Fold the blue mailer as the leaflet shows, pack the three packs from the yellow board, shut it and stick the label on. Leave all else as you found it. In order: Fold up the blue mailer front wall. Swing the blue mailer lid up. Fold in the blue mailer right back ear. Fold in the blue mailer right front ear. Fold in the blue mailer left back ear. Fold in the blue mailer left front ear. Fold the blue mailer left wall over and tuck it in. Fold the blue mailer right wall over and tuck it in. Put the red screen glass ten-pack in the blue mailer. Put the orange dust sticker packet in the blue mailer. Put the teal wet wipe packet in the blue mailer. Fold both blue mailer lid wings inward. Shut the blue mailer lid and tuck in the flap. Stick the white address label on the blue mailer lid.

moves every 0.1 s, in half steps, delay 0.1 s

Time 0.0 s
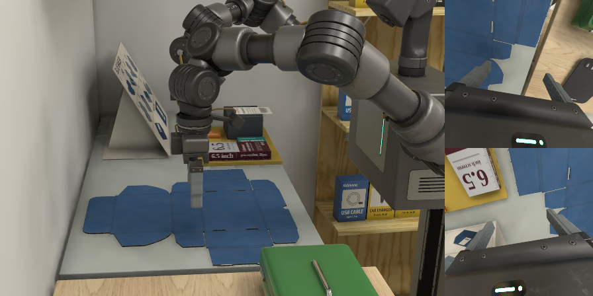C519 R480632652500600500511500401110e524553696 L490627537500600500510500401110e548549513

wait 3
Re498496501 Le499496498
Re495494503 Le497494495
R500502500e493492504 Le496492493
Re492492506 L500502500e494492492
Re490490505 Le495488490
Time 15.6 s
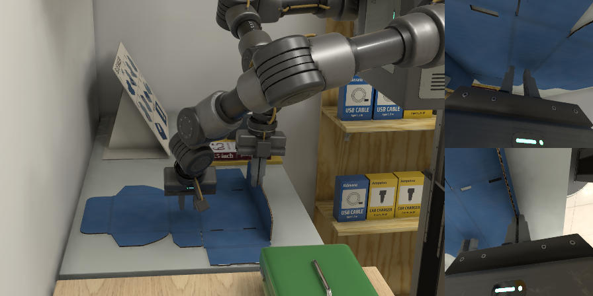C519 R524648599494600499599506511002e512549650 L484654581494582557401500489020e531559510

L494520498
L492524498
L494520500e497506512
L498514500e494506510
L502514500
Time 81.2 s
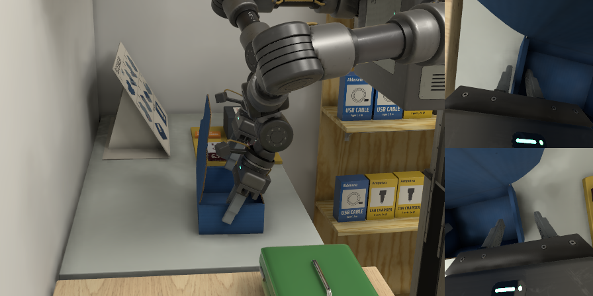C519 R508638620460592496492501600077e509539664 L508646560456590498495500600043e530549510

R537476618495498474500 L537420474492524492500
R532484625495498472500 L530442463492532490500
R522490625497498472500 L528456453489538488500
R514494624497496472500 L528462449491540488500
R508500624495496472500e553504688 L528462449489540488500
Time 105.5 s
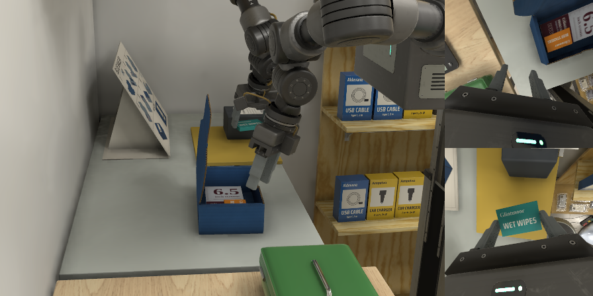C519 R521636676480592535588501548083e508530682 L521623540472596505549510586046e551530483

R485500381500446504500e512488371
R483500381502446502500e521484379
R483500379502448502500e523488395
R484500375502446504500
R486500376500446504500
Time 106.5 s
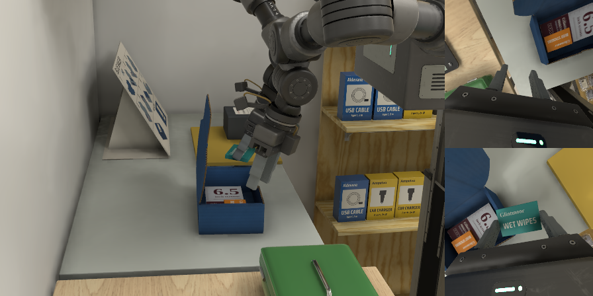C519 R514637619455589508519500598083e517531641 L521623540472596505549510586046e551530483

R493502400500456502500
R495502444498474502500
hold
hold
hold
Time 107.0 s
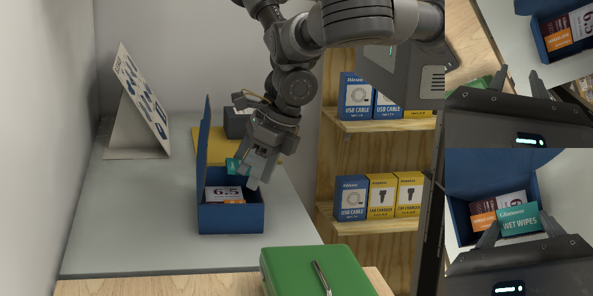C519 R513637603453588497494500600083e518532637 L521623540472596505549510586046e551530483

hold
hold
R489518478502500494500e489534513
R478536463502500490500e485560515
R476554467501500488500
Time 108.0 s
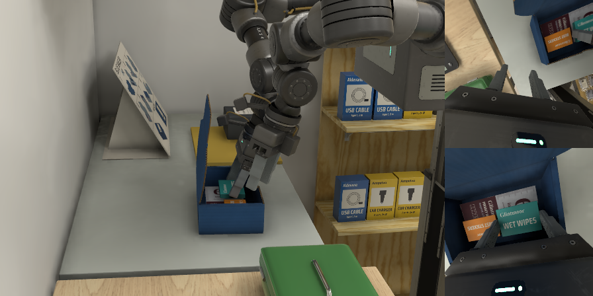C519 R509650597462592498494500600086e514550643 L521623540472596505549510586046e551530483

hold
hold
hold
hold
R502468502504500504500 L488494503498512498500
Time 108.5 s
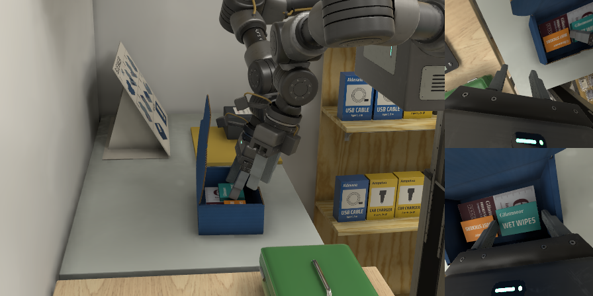C519 R509650597462592496494501600091e514550644 L521623540472596505549510586046e551530483

R506430506502502510460 L478488505496524498500
R517410527495516512460e504426496 L472484509494532498500
R532422555488532507460e504418504 L474482511494532498500
R544440584482546495464e495422532 L473482513494532498500
R543454602481546485500e485430567 L472482511494532498500
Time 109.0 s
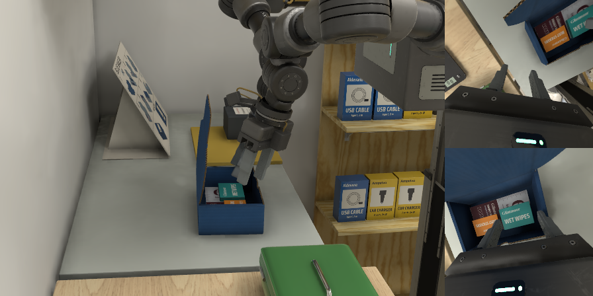C519 R513636603457590497506506600060e514535645 L516620542474596506566513574046e550528485

R531460609493510480500e477444603 L470484509494532498500
R513462604507464484500 L470482509494532498500
R498466590520426489500 L470484511494532498500
R487470575526408495500 L472482511492534500500
R478472553528402497500 L472484509492534500500e489482519
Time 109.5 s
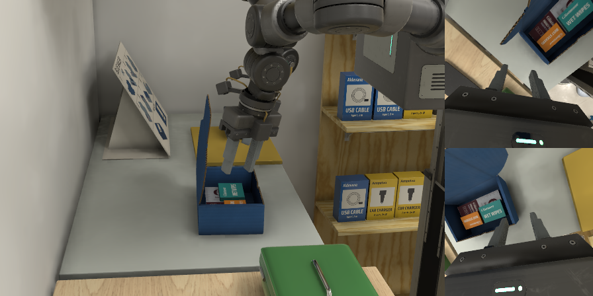C519 R517627626468594494491504600046e510525672 L509616544478597508583515554046e548525488

R470470537526400499500 L472484509494534498500
R459466518524400499500e508474582 L472484507494532498500
R448462504524398499500 L472484509494532498500
R435456485524398499500 L472484509494532498500
R427452469522398497500 L472484509494532498500
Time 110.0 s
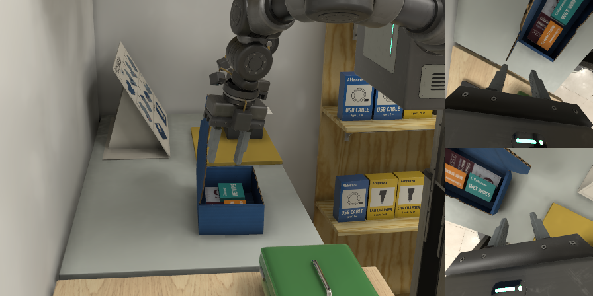C519 R508619632476597490422487561046e511519689 L503612547481598508595516528046e545521493

R420448460520398497500 L472482509494532498500
R424452459518404497500e511466471 L474484507494530500500
R449466472512434499500 L482490505496520500500
R477484489506470502500 L492496502498510500500
hold
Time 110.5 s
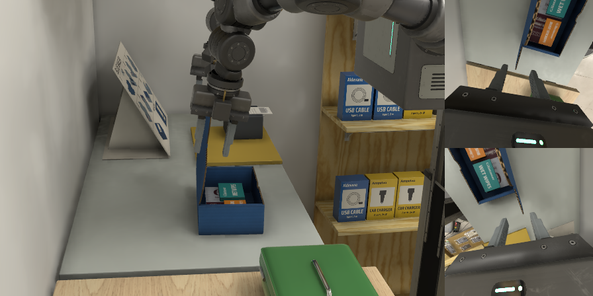C519 R493609625485598490401485495046e513513686 L497609548483598508598516506046e543519497

hold
hold
hold
hold
R500502498 L500502498
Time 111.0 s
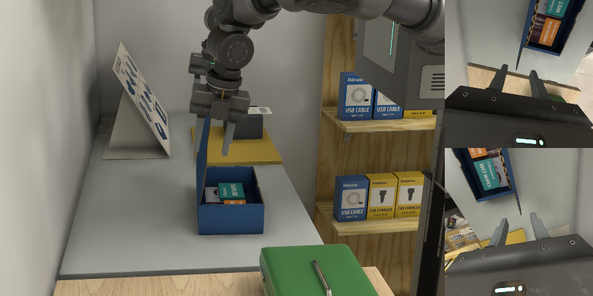C519 R493609625484598490402484494046e513513686 L497609548483598508599516506046e543519497

hold
L500500498
hold
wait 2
R496528496 L496528502
R492556494500500500478 L492556504500500500478
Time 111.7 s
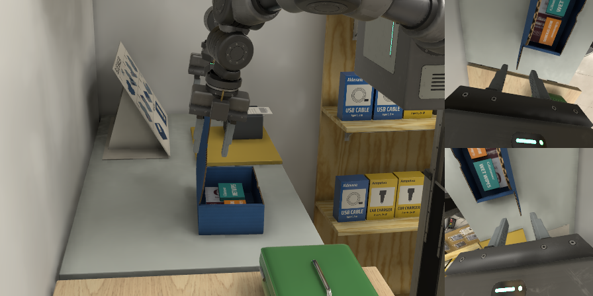C519 R492609625484598490402484494046e513514685 L497609548483598508599516506046e542520497

R490572492 L490572504
R488560493 L488560505
R494538494 L492538502500500502500
hold
hold
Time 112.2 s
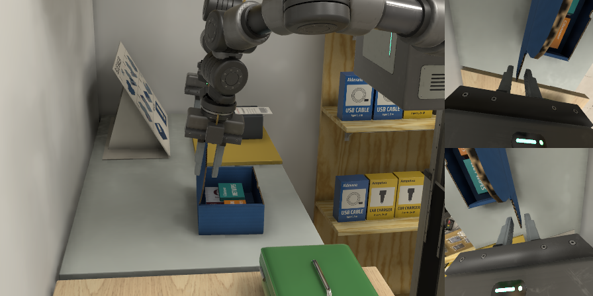C519 R490622623485598490401484494024e510523682 L495622549483598508599516506024e539528498

R504498502500500502476 L504496502500500500476
hold
hold
hold
hold
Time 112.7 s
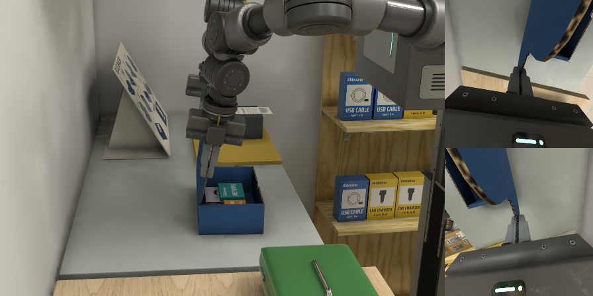C519 R491622623484598491402483494002e510523682 L495622549483598508598517506002e539528498

hold
R500500500500502500500 L500502500500498500500
R500500498496516500500 L500502502502484500500
R500502498494530500500 L500504502506468502500e500502500
R500502496492540502500 L500504504506458504500
R500504494492544502500 L500504504508456504500
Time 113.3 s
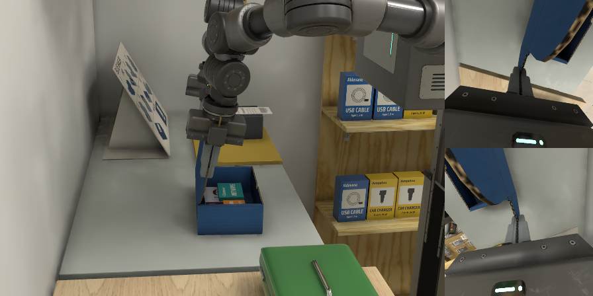C519 R491622623483598490402483507002e510524683 L495622549481598508597517518002e539528498

R500504492492544502500 L498506506508456502500
R500504492492544502500 L498506508508456502500
R500504492492544502500 L498506510508458502500
R500504490490544502500 L498506510508456502500
R499502488490544500500 L497506512508456502500
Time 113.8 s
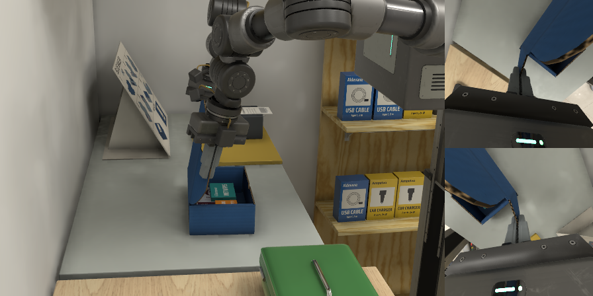C519 R491623622477597491411483542002e509527682 L495623550477597506584517551002e538530498

R499502486492544500500 L497506512510456502500
R497502486492544502500e499504478 L497506512510456502500
R497504484490542502500e499506478 L495506512510456504500
R495504484490542502500e499506478 L495506514508458504500
R495504484490544502500 L493504516508458502500
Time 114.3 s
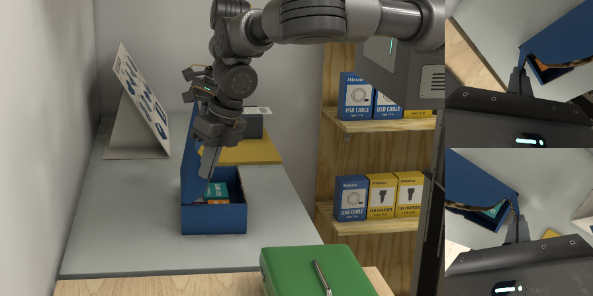C519 R490624619473596493431486571002e509529677 L494624553472596504560514579002e537533500

R493502484490544500500 L491504516510458502500
R493502482490542500500 L491504516510456502500
R491502482490542502500 L491504516510456504500
R491502482490542502500 L489504519510456504500
R489502482490542502500 L485504517510458504500e487504523
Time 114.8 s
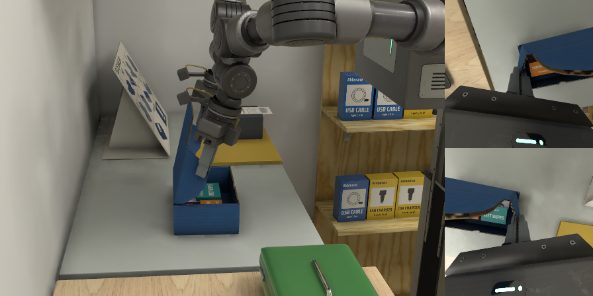C519 R488625616470595495460492591002e508531673 L492624556469595501529508595002e534535505

R489502480490542500500 L485504517512458501500e487500525
R487500481490544502500 L485504519512458503500e487502525
R489502482490540504500 L487506517510460506500e487508523
R502514490493526516500 L501516512507472518500e492524508
R518526495495512528500 L516528505501488528500e496532500
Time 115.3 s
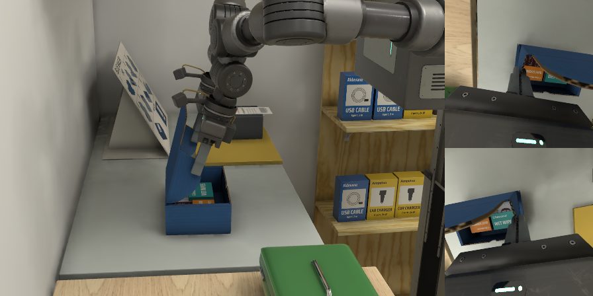C519 R486625611466594498493500600002e509534667 L489625560466594498495501600002e531536510

R530542501498502538500e506522454 L530544503500498538500
R534554502498500538500e513520429 L534558500500502536500
R530568503499498532500 L530570501500502534500
R522572501499498526500 L524576501499502526500
R510554500501500516500 L512558499501502514500
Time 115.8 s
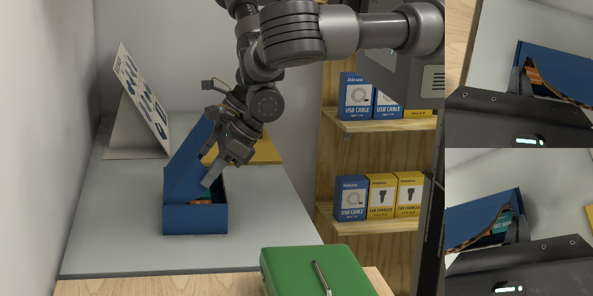C519 R492635611439579496495502600003e511542653 L495635561439579496493499600003e529549511

R502528500
hold
L504508500500500496500
hold
hold
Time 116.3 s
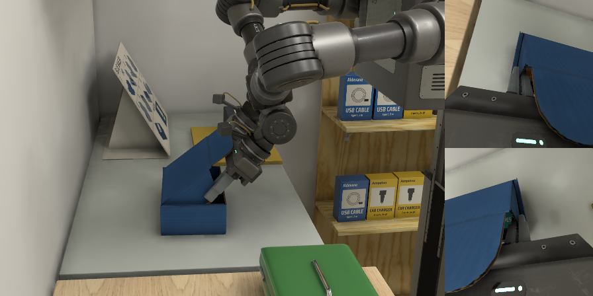C519 R493640611435576496495502600002e512545650 L496640561434575496493499600002e530553511

hold
L498500500500500500500
hold
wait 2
L500504500500500498518
L502508500
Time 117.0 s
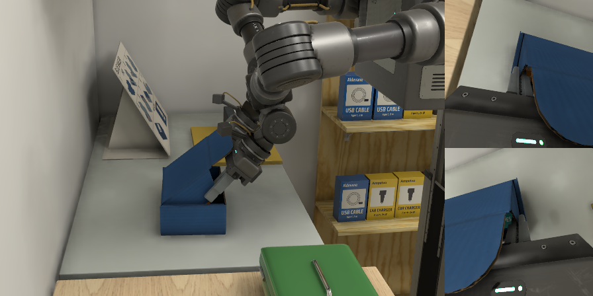C519 R493640611435576496495501600002e512545650 L496639561435576496492499600002e529553511

hold
L504500500500500498500
L524466497e491464514
L544434490500502496500e487416523
L536418460500502494500e511400477
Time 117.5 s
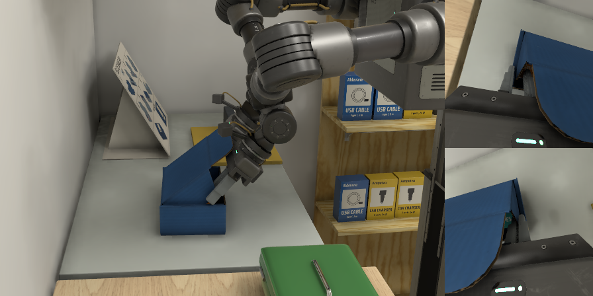C519 R493640611435576496495501600002e512545650 L499637561436577496492498600020e528547513

L511424433500500490540e546414420
L471440423499498486540e565446393
L439456439501500484540e558468413
L410476468501502486540e528486461
L396494499499502488540
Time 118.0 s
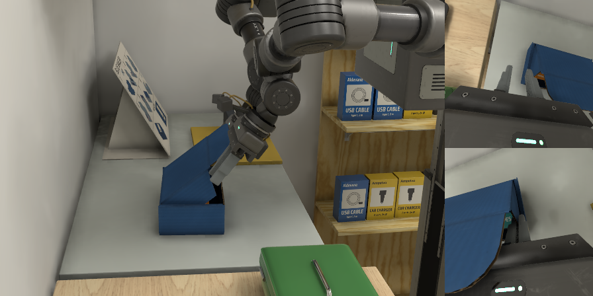C519 R493640611435576496496501600002e512545650 L495622547443582496493499600043e539534496

L391508527499502488540
L398514549499500488536
L419520572500500492500
L442526593500500496500
L461528608500500498500
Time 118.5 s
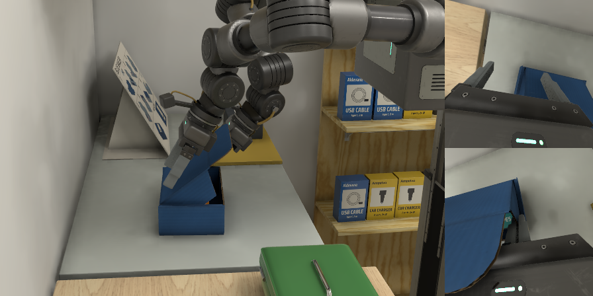C519 R493640611435576496495501600002e512545650 L473625556451587496493500600100e530538512

L467528614500500498500e457522612
L471528613e463524614
L471530613500500498500e471528615
L473536609e479534613
L476542599
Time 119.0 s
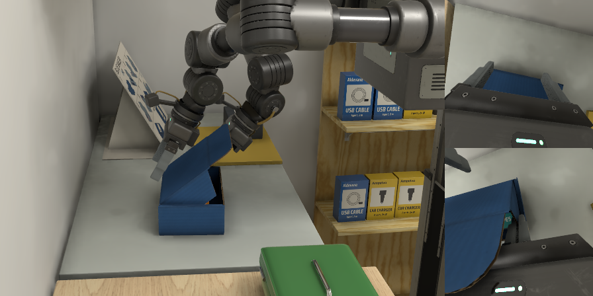C519 R493640611435576496495501600002e512545650 L465632583453588496493500600100e521544539

L487554567
L500564534
L510556510
R500502500500500498518 L516540501502500500500
R498502500 L512518499
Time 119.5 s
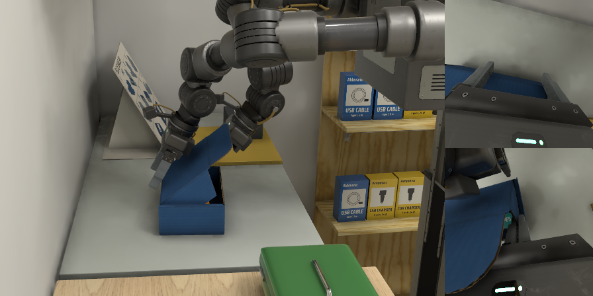C519 R493640611435576496495501600002e512545650 L464644595453588496493501600100e521554549

R498502500 L508512500
hold
R502496500498498498500
R520470503494498494500
R541444510485498489500e495436528
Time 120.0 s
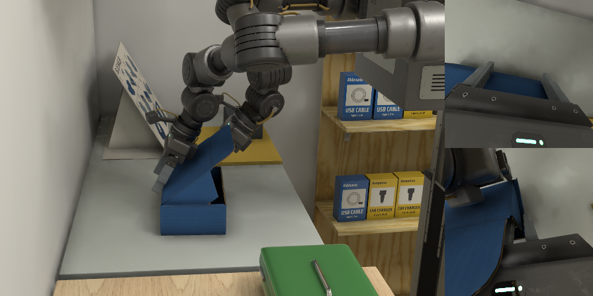C519 R493640611436577495494502600020e511544652 L465645595454588497494500600101e521554549

R541440518471496477500
R525456525458494466500
R507470530448494458500
R499476530446494456500
R499478528444492458500
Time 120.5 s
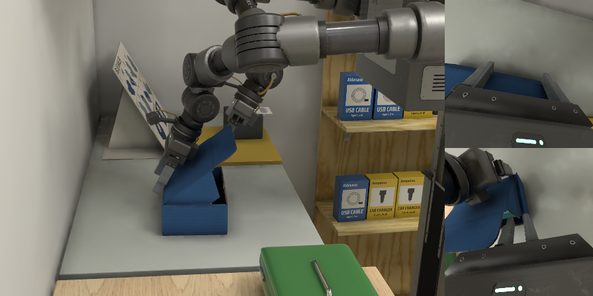C519 R500630616455584471495530595020e508539690 L465645594454589497493500600100e521554548

R501476524444492458500e545556706
R503476524444492458500e558558678
R501476524444492458500
R501480524444492458500
R499478522444492458510
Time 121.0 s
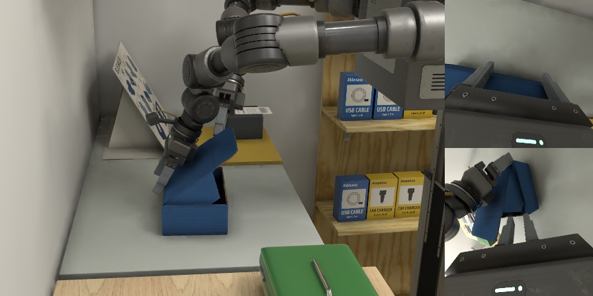C519 R500625622485574434507567574020e520552728 L465646595453588497493500600100e521554548

R501480518444492458500
R503482512446492458500
R504486504446492458500
R504486494446492458500
R503488484446492458500
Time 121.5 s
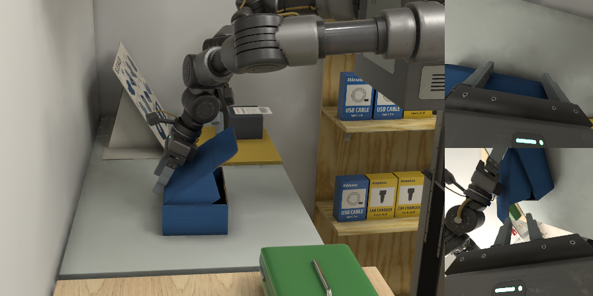C519 R501620625509540409529587540030e529567737 L465646595453588497493500600100e521554548

R505490478446492458500
R507492472446492458500
R509494472450494460500
R505496480467496471500
R504498490483498487500
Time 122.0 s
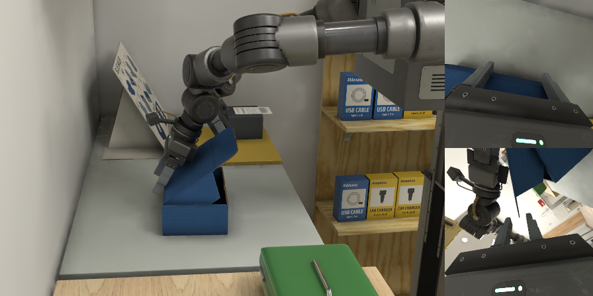C519 R502618619520495402556583507030e532589729 L465646595453588497493500600100e521554548

R500498496
hold
hold
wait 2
R502500498
hold
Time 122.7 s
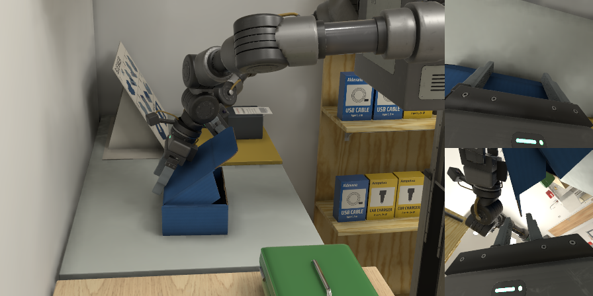C519 R502618619521490403558581504030e533590729 L465646595453588497493500600100e521554548

hold
hold
R507498480500500502500e491496488
R512498457500500506500
R517496443500502508500
R516498445500502508500
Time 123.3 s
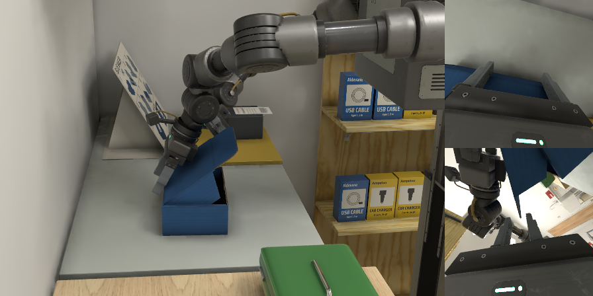C519 R503618614521490403557582504030e530590725 L465646595453588497493500600100e521554548

R510498463500502506500
R505500484
hold
R500500502500500500470
hold
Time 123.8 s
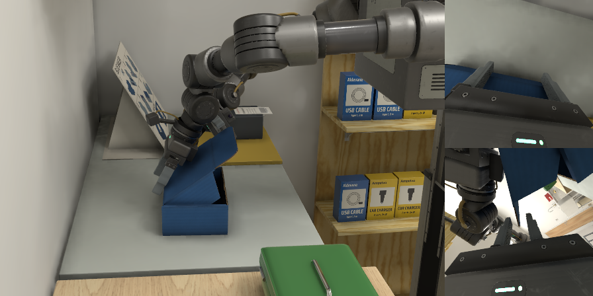C519 R505618608520491402554584503030e530591723 L465646595453588497493500600100e521554548

hold
hold
hold
hold
hold
